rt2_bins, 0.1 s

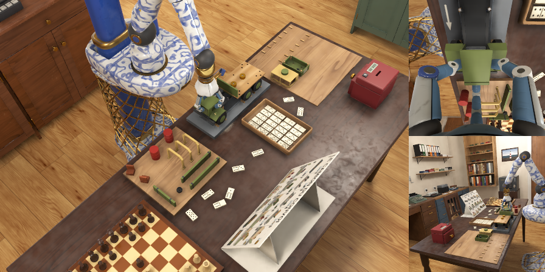R 388 -3 119, -1 0 -100, 84 -54 -1, 52, tips 0 -36 146, 30 17 146, -28 14 146. Base. Camera 1156 -804 1398, -42 42 -80, 76 65 -6

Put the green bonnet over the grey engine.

0 128 128 127 128 128 128 189 128 128 128 128 128 128 128 128 128 128 128 128
